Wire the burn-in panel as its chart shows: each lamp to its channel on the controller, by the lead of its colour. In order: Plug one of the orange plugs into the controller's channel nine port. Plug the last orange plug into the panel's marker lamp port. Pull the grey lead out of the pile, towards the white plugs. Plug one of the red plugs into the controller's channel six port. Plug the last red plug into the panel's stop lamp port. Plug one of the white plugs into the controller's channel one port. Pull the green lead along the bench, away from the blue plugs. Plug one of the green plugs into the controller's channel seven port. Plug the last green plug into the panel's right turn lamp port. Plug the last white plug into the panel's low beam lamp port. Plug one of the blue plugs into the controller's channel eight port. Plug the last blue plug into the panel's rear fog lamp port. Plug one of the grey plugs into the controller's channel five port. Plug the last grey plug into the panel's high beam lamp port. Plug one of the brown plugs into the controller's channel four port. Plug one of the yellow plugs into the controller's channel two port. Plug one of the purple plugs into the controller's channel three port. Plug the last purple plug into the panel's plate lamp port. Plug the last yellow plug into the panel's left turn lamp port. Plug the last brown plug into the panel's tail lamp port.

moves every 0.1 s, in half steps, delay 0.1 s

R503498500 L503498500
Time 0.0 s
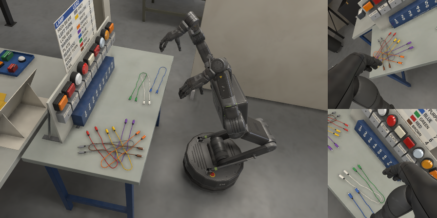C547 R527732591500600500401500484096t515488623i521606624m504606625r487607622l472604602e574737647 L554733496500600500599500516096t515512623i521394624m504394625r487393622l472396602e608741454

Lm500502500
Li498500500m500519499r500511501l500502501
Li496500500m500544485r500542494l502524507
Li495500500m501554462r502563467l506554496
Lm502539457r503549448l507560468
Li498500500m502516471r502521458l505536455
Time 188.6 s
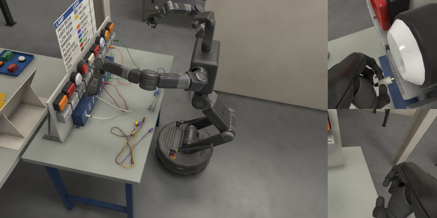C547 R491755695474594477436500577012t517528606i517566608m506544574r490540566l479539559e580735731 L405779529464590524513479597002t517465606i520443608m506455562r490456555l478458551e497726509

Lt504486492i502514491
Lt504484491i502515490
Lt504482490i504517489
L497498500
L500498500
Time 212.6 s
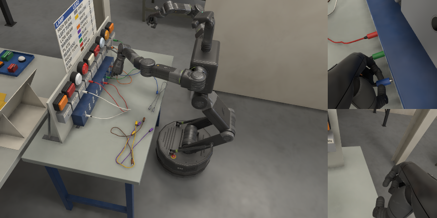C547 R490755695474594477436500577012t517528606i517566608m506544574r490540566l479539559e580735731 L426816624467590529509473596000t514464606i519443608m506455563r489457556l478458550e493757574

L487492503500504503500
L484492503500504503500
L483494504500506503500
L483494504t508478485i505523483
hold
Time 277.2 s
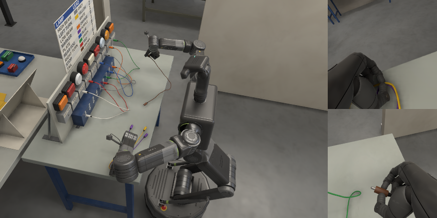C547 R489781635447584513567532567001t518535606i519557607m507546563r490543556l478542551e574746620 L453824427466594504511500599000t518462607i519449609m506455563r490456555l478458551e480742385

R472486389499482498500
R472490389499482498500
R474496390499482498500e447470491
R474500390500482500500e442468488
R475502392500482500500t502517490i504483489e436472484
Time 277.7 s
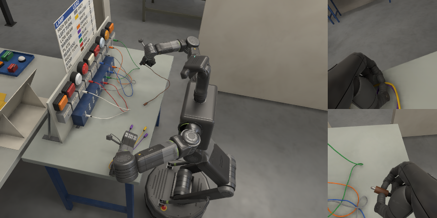C547 R482779607447585505556531577001t518535606i519557607m507546563r490543556l478542551e562739619 L453824427466594504511500599000t518462607i519449609m506455563r490456555l478458551e480742385

R475508389502482499500t502516491i504484490r499500499e427470479
R475510392502482499500t502513493i503487492
R474512390499482498500m500500499
R471514393499482498500t501509496i502490495l501500499
R466518394500482500500i502491495
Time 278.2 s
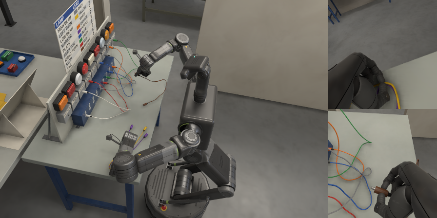C547 R475782579448585497544529585002t518534606i519557608m507546562r489543555l478542551e544732614 L453824427466594504511500599000t518462607i519449609m506455563r490456555l478458551e480742385

R456524404500482500500t501509496e415482448
R444534414500484500500m500500501e416494447
R430544435500484500500t501510495i501490494l500500501e425506448
R418552455500484500500t501512494i502488493e434520453
R413558480500484500500t502514492i503487492 L501498502
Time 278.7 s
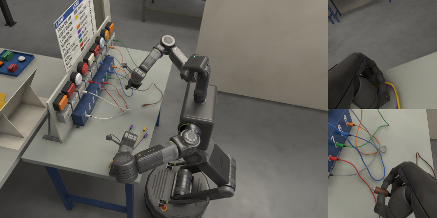C547 R460791557449586491531528591002t518534606i518557608m507546563r489543555l478542551e521730601 L453824427466594504511500599000t518462607i519449609m506455563r490456555l478458551e480742385

R412560496500484500500t502516491i503485490
R411562504501486502500t503518490i504483489
R414560508501486502500t502520488i504482487
R422558509501488502500
R433552510501490502500
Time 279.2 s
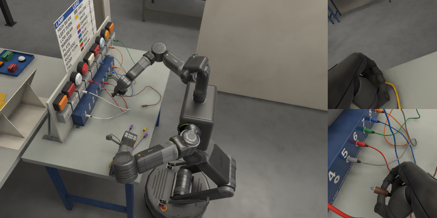C547 R437807556451586485520528594002t518534606i519556608m507546563r489543555l478542551e509738592 L453824427466594504511500599000t518462607i519449609m506455563r490456555l478458551e480742385

R452538510
R468526511t502521487i504481487
R483512508
R495502504498500501500t502517490i503484490l501500500
Rt501512494i502488494m500500499r500501499l500500499
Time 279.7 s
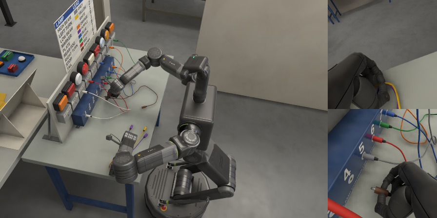C547 R427815557452586484516527595001t517535606i519557608m507546563r489543555l478542551e504745587 L453824427466594504511500599000t518462607i519449609m506455563r490456555l478458551e480742385

Rt501510495i501490495
Ri501490495
Rr500500501l501500500
hold
R505498503
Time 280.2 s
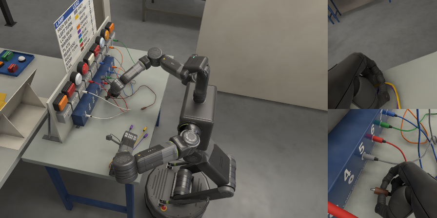C547 R427815557451586483516528595002t517534606i520557608m507546562r490544555l478542550e505745587 L453824427466594504511500599000t518462607i519449609m506455563r490456555l478458551e480742385

hold
hold
R501498502
hold
hold
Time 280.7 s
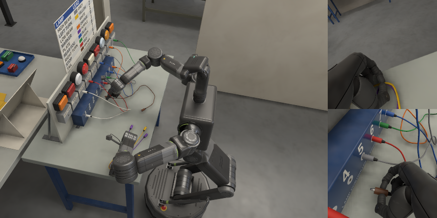C547 R427815558451586483516528595002t517534607i520557608m507546562r490544556l478542550e505745588 L453824427466594504511500599000t518462607i519449609m506455563r490456555l478458551e480742385

hold
hold
hold
hold
hold
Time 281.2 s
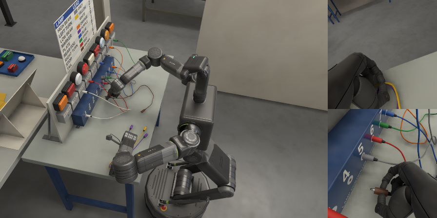C547 R427815558451586483516528595002t517534607i520557608m507546562r490544556l478542550e505745588 L453824427466594504511500599000t518462607i519449609m506455563r490456555l478458551e480742385

Rt503510495m500500501l500500501
hold
hold
hold
R490498503499504496500
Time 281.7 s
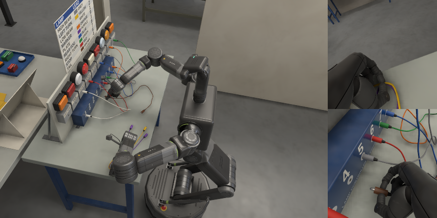C547 R427815558451586483516528595002t518534607i520557608m507546563r490544556l477542551e505745588 L453824427466594504511500599000t518462607i519449609m506455563r490456555l478458551e480742385

R475498504500510490500
R464498506499514486500
R461498506499514486500
R467496506500508490500
R475496504l501500500
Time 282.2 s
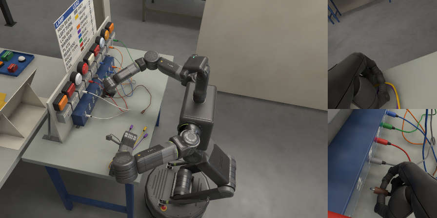C547 R420816559459590486528527592002t518534607i520557608m507546563r490544556l477542551e500746580 L453824427466594504511500599000t518462607i519449609m506455563r490456555l478458551e480742385

R483498504
R488498504
R490498503
R491496502
hold
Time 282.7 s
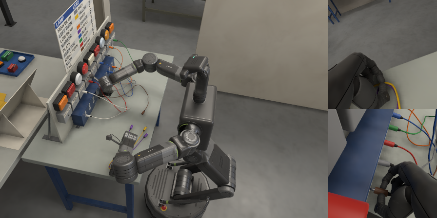C547 R416816560460590486528526592002t518534606i520557608m507546563r490544556l478542551e497748575 L453824427466594504511500599000t518462607i519449609m506455563r490456555l478458551e480742385

Rt503513494i501488493
R498498501t503515492i501486491
Rt504517491i503485490
Rt504518489i504483489
Rt504520488i504482488
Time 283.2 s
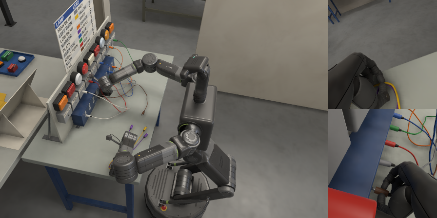C547 R415815560459590486528526592002t518534606i518556608m507546563r490544556l478542551e497748575 L453824427466594504511500599000t518462607i519449609m506455563r490456555l478458551e480742385

Rt504521487i505481487
Ri504481487
R500498503500502500500t504524485i505479485
R498496504500504500500t504525484i505478484
R497496505499506498500
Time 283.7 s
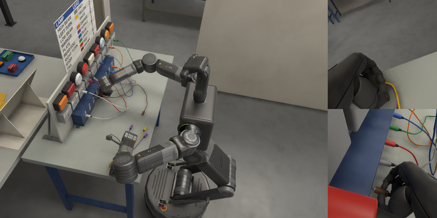C547 R415815560459590487528526592001t518534606i519556608m507546563r490544556l478542551e497748575 L453824427466594504511500599000t518462607i519449609m506455563r490456555l478458551e480742385

R494496505499506498500
R492496506500506500500
R491496505500506500500
R489496506499506498500
R489498506499506498500
